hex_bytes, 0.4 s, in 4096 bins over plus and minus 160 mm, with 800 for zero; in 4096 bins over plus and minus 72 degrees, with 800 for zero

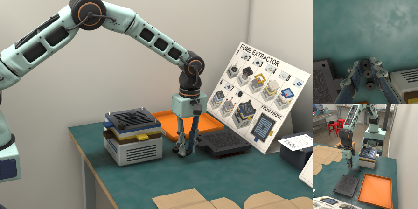R 105 752 1456, -1 100 0, -88 -1 -48, 23. Base. Camera 806, 0 38 92, 100 -1 0

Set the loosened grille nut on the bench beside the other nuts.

80580394D80380186DE2F800800800
